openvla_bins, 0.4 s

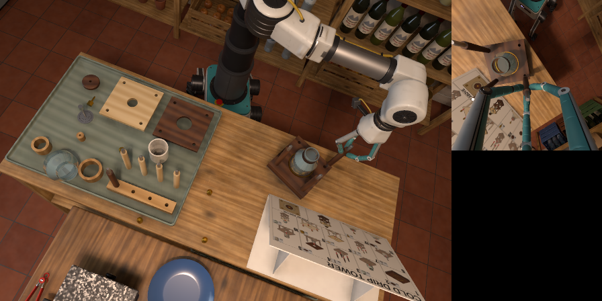R 364 0 992, -12 36 93, 99 -2 13, 14, tips 0 -13 199, 12 6 200, -11 6 200. Base. Camera 1037, 15 -38 -91

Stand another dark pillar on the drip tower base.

126 128 129 128 128 128 0 128 128 128 128 128 128 128 128 128 128 128 128
